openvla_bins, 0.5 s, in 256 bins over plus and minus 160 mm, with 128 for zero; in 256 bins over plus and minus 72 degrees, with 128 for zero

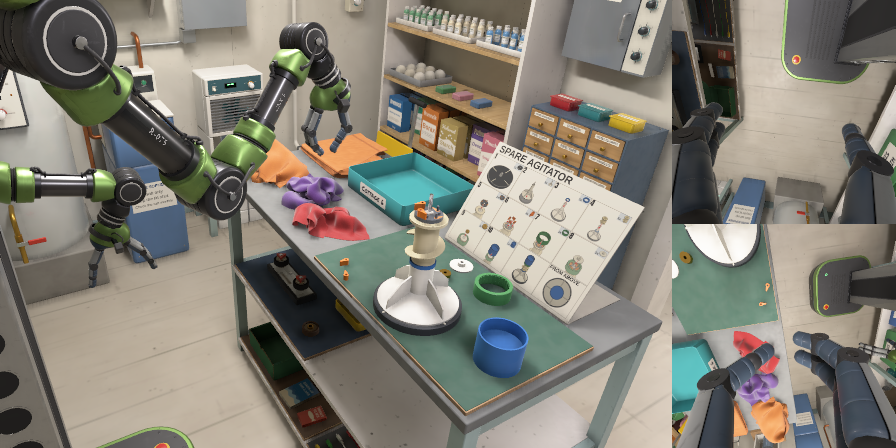R -22 -173 1197, -9 88 47, -88 14 -45, 21, tips 0 -19 145, 12 18 147, -12 19 147. L -539 121 1359, 6 84 54, -86 31 -40, 126, tips 0 75 145, 12 -74 147, -12 -74 147. Base. Camera 1645, 3 -87 -50

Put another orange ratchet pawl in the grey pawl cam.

145 202 176 128 128 128 42 128 128 128 128 128 128 128 128 128 128 128 128 128 128 128 255 128 128 128 128 128 128 128 128 128 128 128 128
